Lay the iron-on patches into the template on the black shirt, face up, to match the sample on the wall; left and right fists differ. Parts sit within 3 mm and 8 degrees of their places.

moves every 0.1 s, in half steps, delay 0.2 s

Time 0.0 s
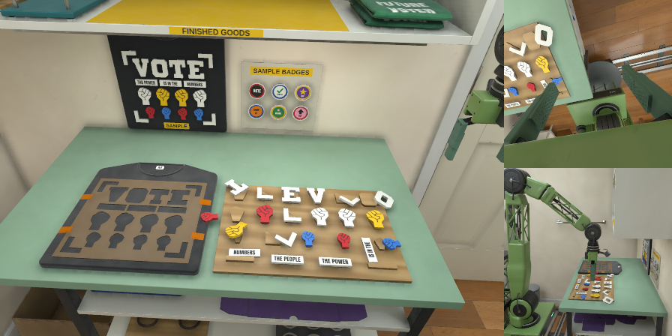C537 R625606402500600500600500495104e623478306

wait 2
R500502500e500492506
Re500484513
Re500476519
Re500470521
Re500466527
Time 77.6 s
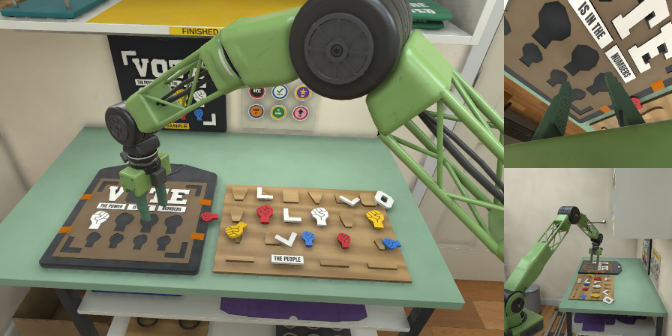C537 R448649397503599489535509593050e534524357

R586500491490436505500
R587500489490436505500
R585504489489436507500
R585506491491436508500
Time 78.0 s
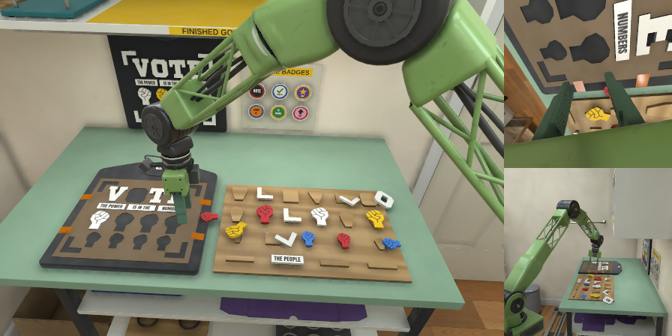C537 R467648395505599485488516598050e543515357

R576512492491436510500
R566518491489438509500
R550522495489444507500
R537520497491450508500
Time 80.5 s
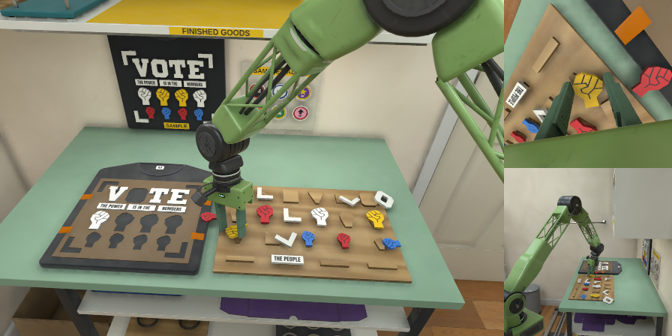C537 R491658391508597477418519554044e550511361

R500488500
R500478500
R500472500
R497472501
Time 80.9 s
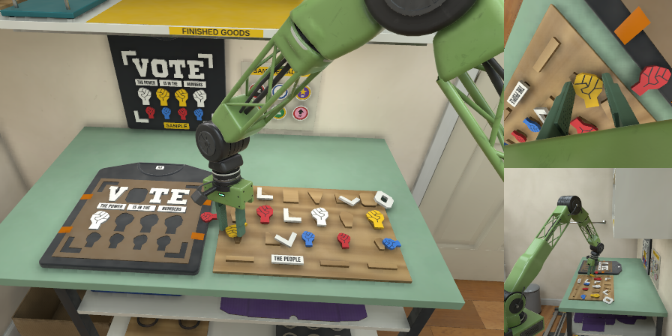C537 R491657391508597477418519554043e551510360

R491478501
R491486501
R494494500
hold
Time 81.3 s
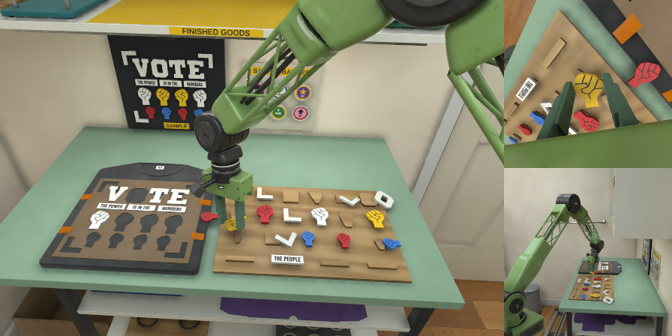C537 R490652391508597477418519554043e552508359

hold
hold
hold
R493498502501516496500
R484496503504532493500
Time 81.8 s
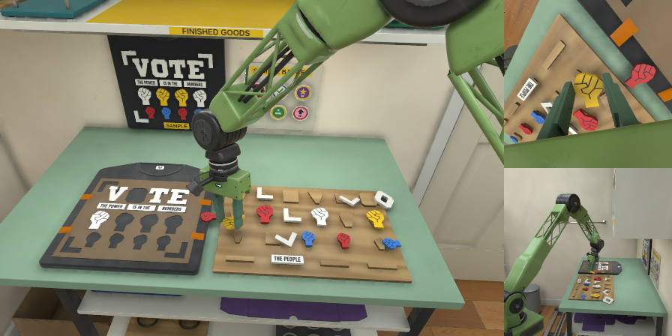C537 R489651391508597477418519554043e552508359

R471496506507546492500
R458494508509556490500
R445494510512562489500
R436496509512562489500
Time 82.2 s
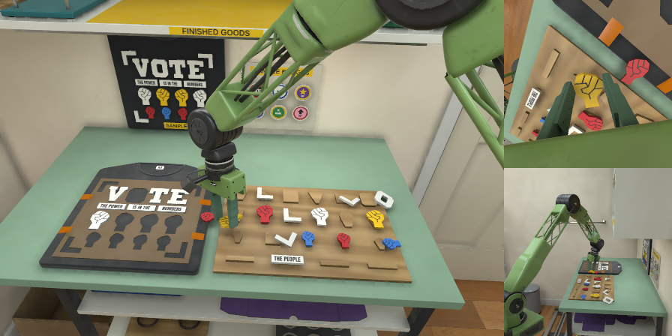C537 R485650392507597479436521574043e550510358

R432498510509562490500
R431500512509564492500
R431500512511564493500
R431500512511564493500
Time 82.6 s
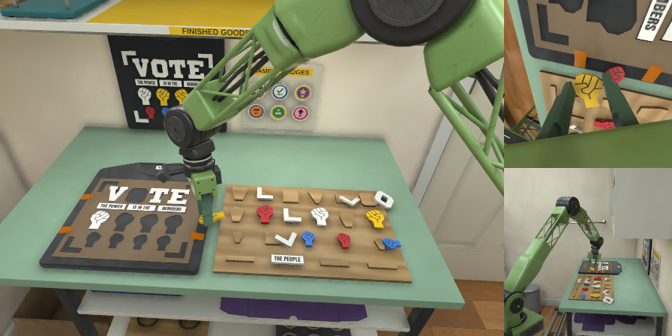C537 R471649394506598483477518596043e543515357

R431502512510564495500
R431500512509564497500
R430500510508564496500
R429502511508564496500
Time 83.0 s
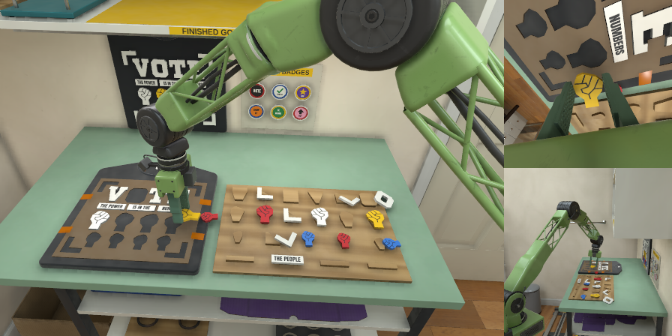C537 R457649397505599488525510596043e536522357

R431502512509564497500
R431500512509564499500
R432504510507564498500
R434510511507564498500
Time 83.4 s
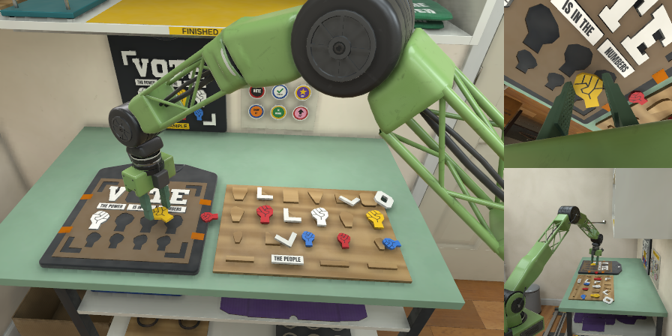C537 R441649399503600493567503575043e528531356

R438518510508564500500
R448520511508564502500
R460520508506558502500
R471520506504550501500
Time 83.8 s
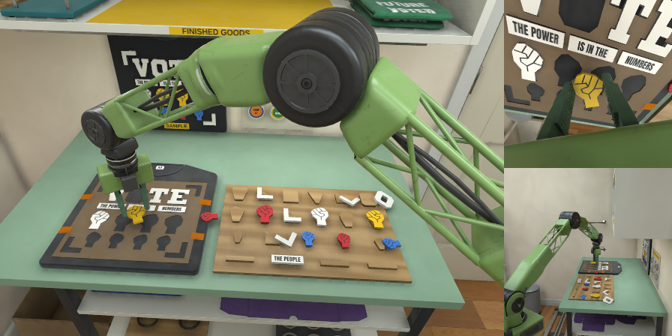C537 R429651401502600496591500541043e522539356

R482516503504536501500
R491510501504524501500
R496504501502512501500
hold
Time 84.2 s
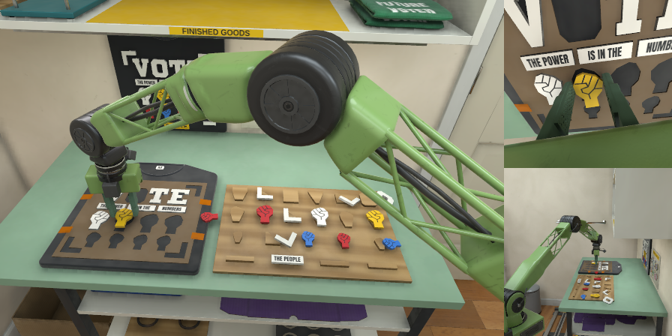C537 R422655403500600500600500503043e517546356

hold
hold
hold
R500506500
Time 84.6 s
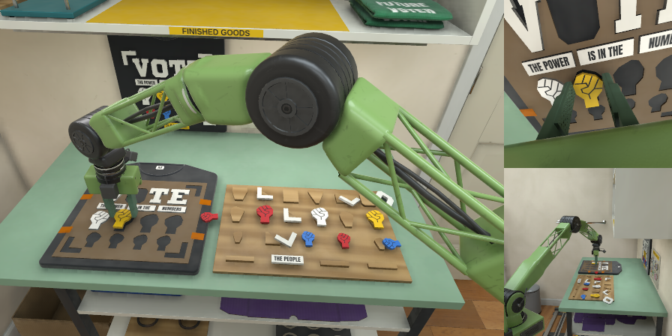C537 R422656403500600500600500500043e517546356

R500510500
R500512500
R500510500
R500508500
hold
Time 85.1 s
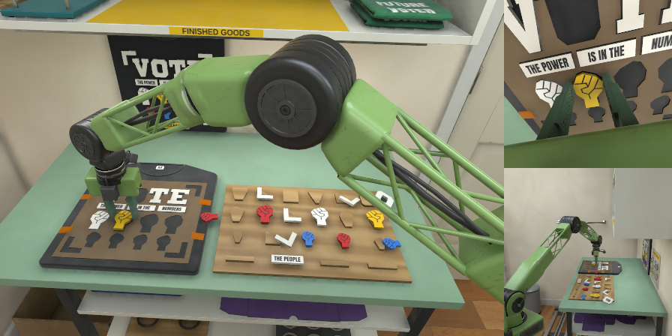C537 R422657403500600500600500500043e517547357

hold
R500500500
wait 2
R500500500500500500504
hold
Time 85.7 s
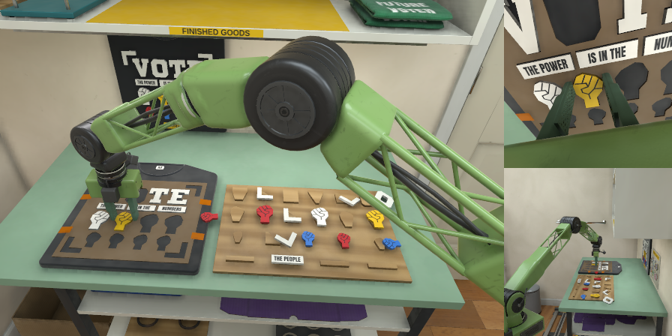C537 R422659403500600500600500500043e517547357

hold
hold
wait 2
R500488500
R503476499
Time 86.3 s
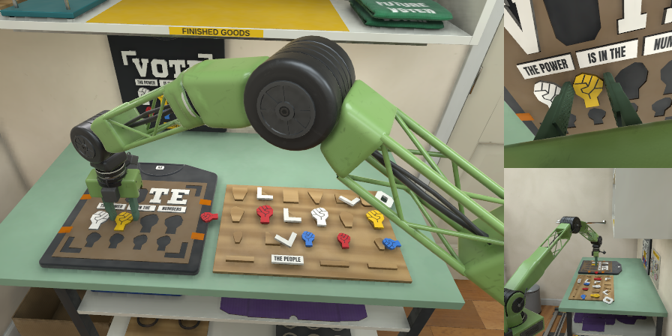C537 R422658403500600500600500500047e517547357

R513466500
R525468501500502500506
R547470502
R568474502500502500500
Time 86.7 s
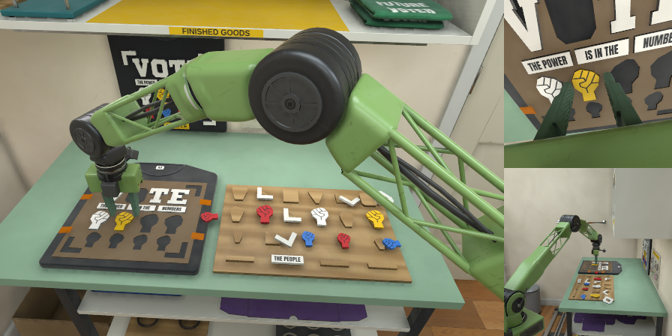C537 R425653403500600500600500500047e519542356

R591480503500502500500
R608488504500502500500
R616494505500502500500
R616498505
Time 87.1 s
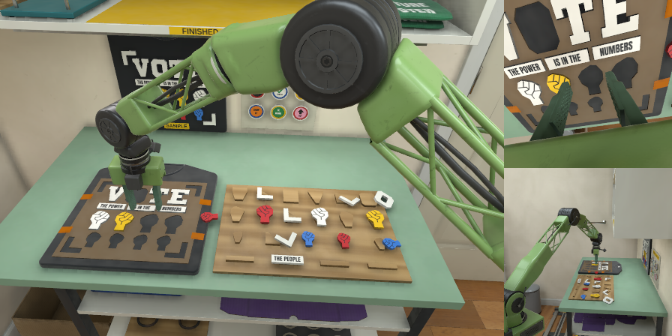C537 R443648403499600500600501498053e531527356

R616500505499502497500
R616498505499504497500
R614500504
R616500505
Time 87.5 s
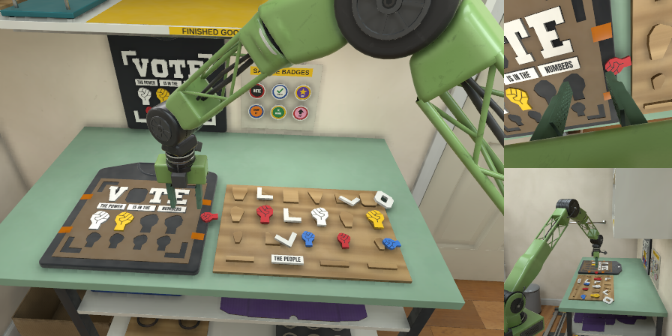C537 R468648404500600500600500496053e545513357

R616500505500502500500
R616498505
R613498506501502498500
R613500506499502497500
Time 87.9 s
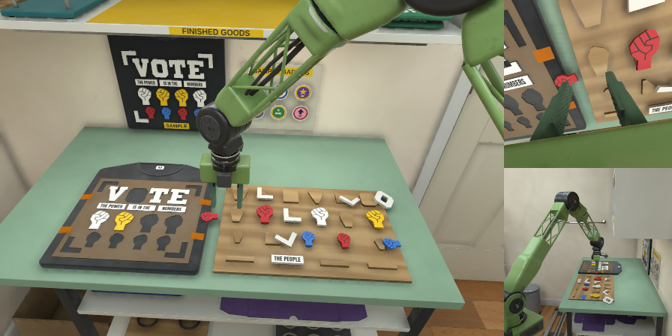C537 R493648405499600500600501495053e559502358

R616500505499502497500
R616500505500504500500
R614502504
R611508505501502498500
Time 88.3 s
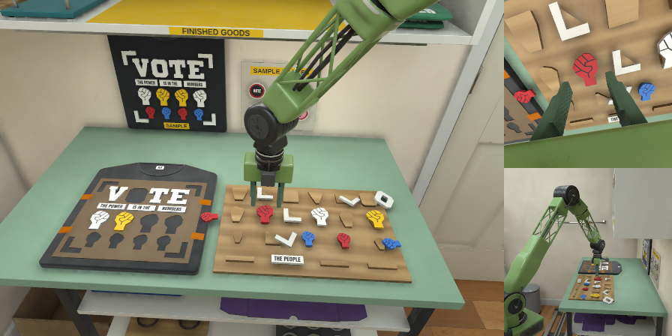C537 R514648406500600500600500494053e569496359

R601514504499502497500
R587518504
R566520502501502498500
R548520500501502498500
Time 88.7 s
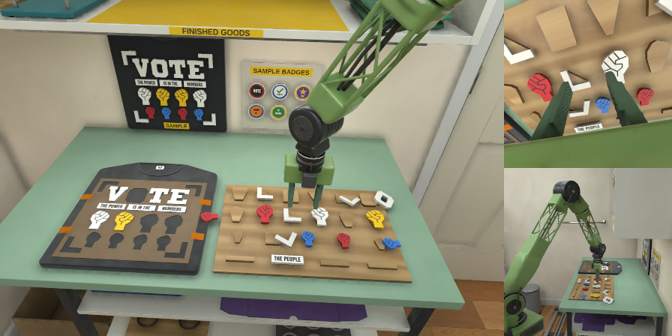C537 R537650407499600500600500492053e581491362

R529514501
R518510502
hold
hold
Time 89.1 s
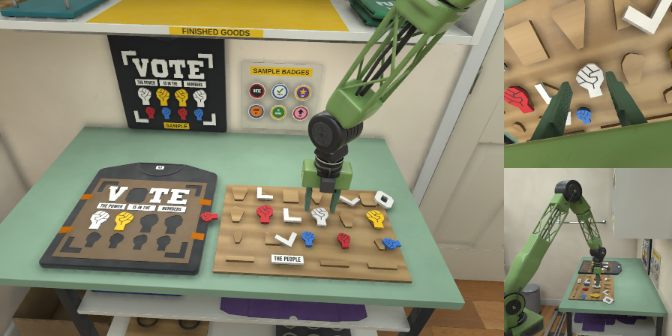C537 R547654408500600500600500491053e585490365

hold
R499508502
R499514502
R500516500
R501514498
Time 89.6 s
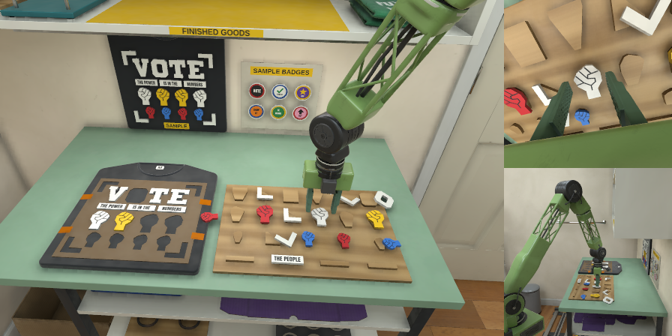C537 R547655408500600500600500491053e585491366

R500512500
R497508501
hold
hold
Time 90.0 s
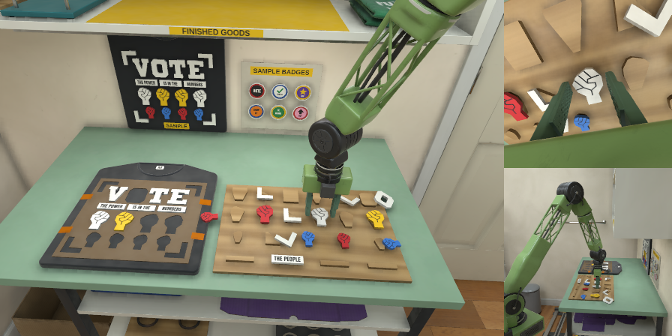C537 R547658408500600500600500491053e583493368

R500500500500500500490
hold
hold
hold
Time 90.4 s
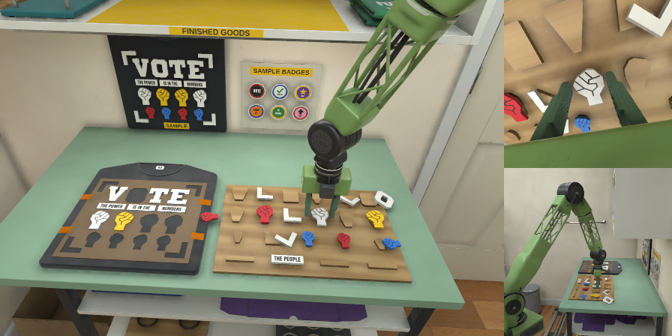C537 R546658408500600500600500491050e583493368

hold
R502490501
R500480500
R494474498
R490476499
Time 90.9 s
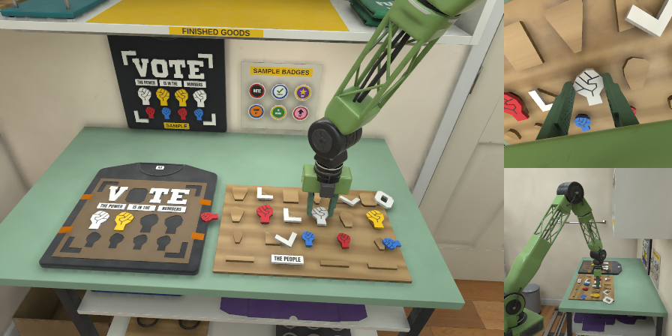C537 R547656408500600500600500491043e584492366

R492484500
hold
hold
hold
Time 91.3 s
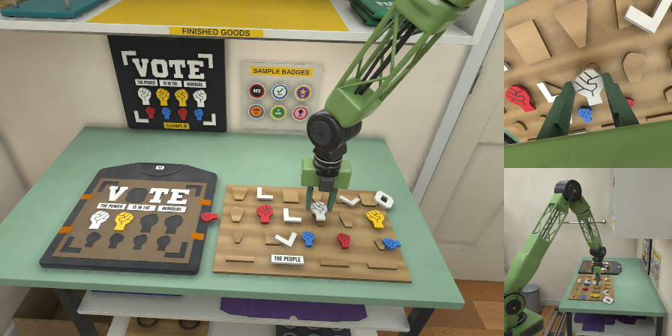C537 R545653408500600500600500491043e585490364

R490494499
R475490499
R455486496
R437488495
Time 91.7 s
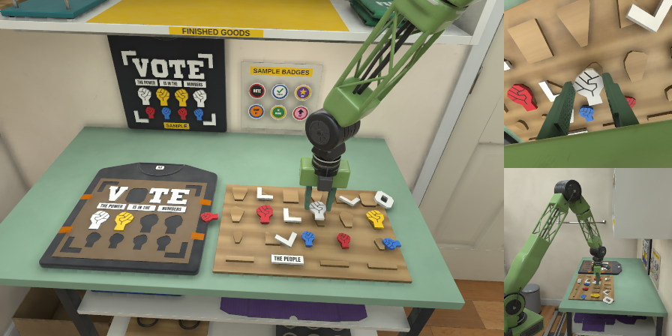C537 R543652407500600500600500491043e584490363

R414488492
R402490492
R394494490
R394496490
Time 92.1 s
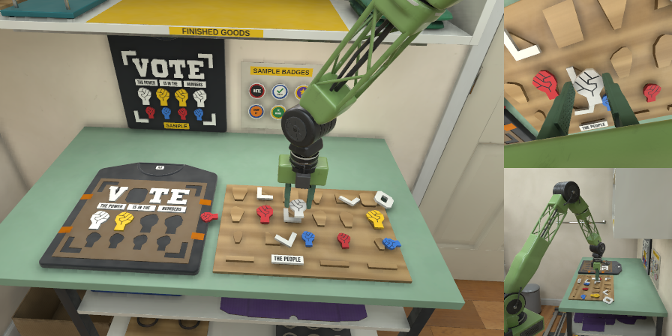C537 R526649406501600500600499491043e576493360

R394500492
R394498492
R394500492
R394500492
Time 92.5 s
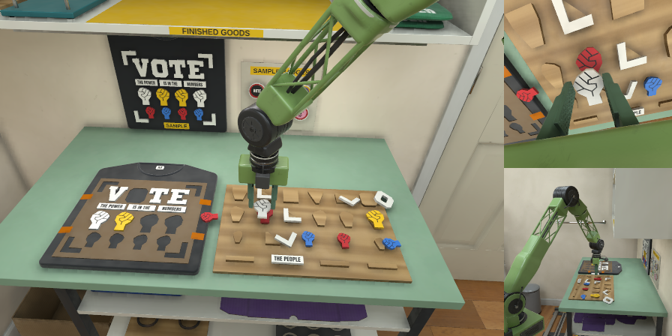C537 R503649404501600500600499491043e564499358

R394502492
R392502489
R394506490
R395510493
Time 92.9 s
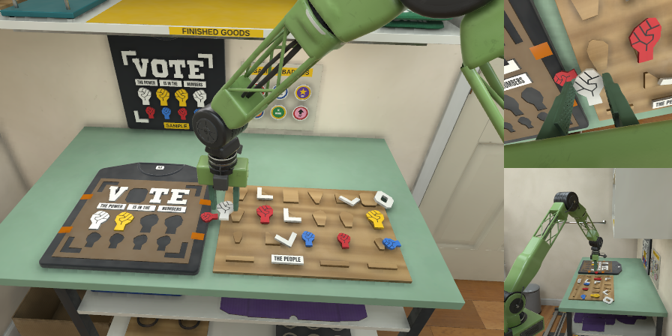C537 R483649402501600500600499491043e554505356

R408516494
R420520494
R439522495
R455522496
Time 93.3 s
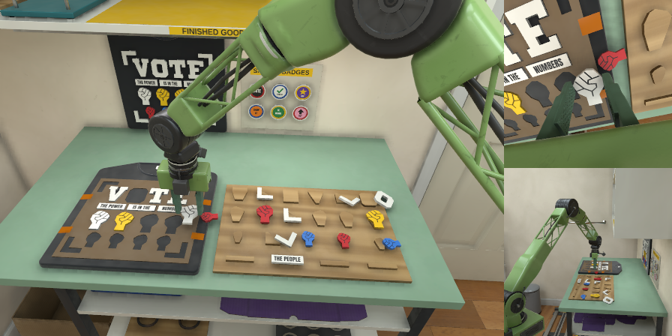C537 R462651401501600500600499491043e542515355

R473518498
R485510500
hold
R500502500
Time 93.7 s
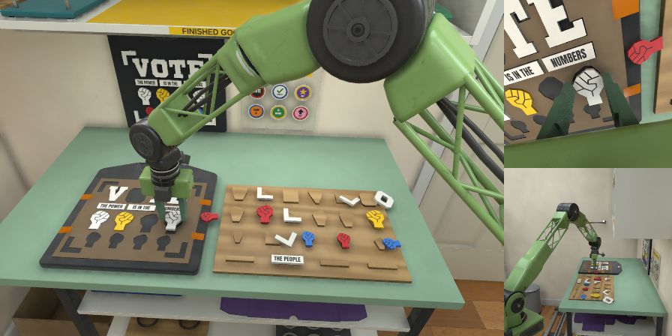C537 R453655400501600500600499491043e535523355

hold
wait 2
R500504500
R500510500
R500512500
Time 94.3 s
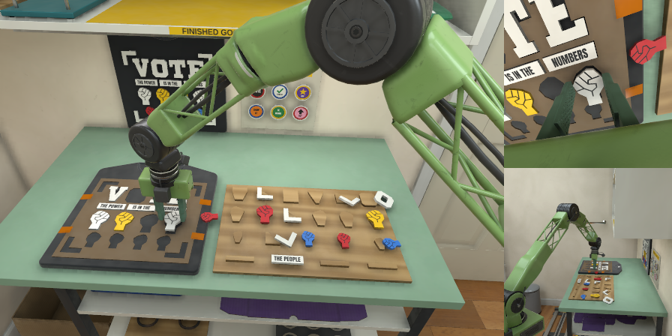C537 R453656400500600500600500491043e534523356

R500510500
R500508500
R500506500
hold
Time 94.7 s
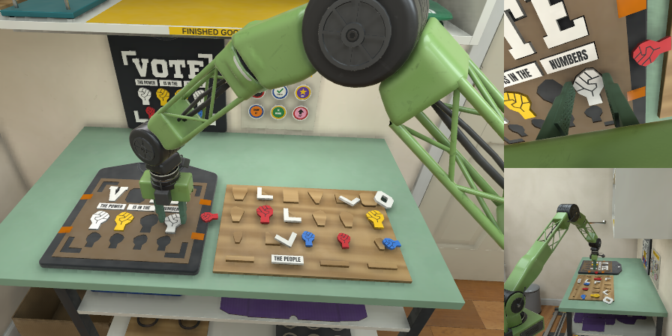C537 R453658400500600500600500491043e533525356

hold
R500500500500500500504
hold
hold
hold
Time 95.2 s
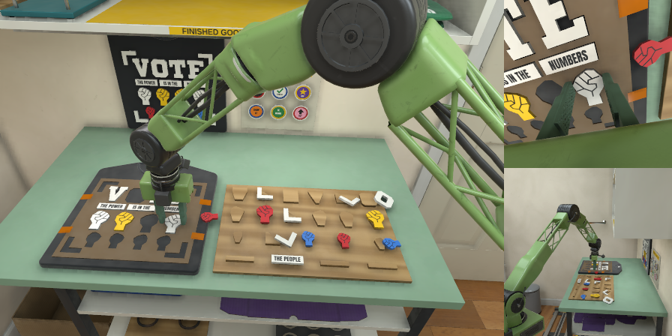C537 R453658400500600500600500491045e533525356

R500500500
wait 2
R500488500
R502476501
R511468499
R524468497500500500493
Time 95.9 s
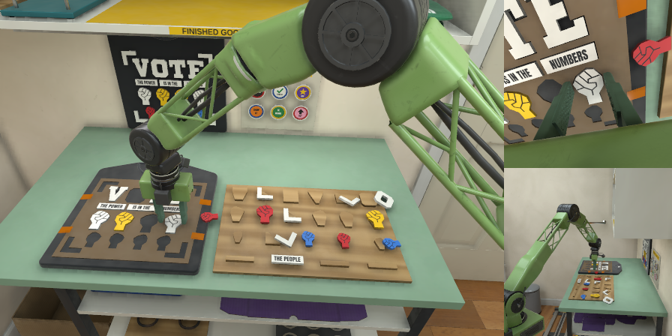C537 R453656400500600500600500491047e534523356

R544470495
R563474492500498500500
R587484489
R603490486500498500500
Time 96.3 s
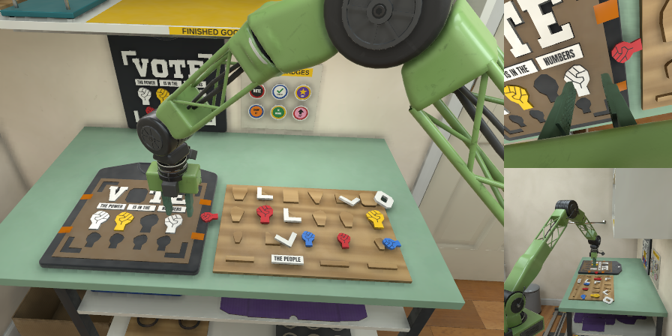C537 R462650399500600500600500491040e541515354

R607494485500498500500
R607498487
R609500488498498499500
R609500486498496499500
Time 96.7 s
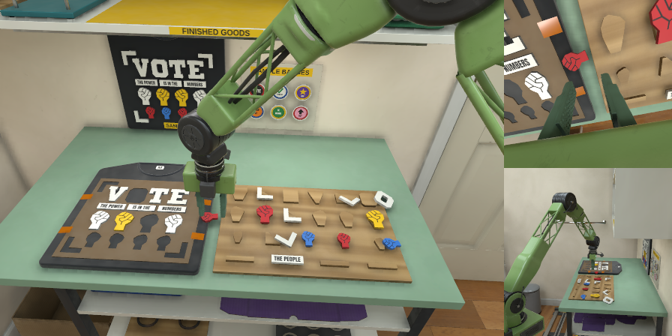C537 R484649396499600500600501493040e554503353

R609500488
R607500485501498498500
R609500488501498498500
R607498487
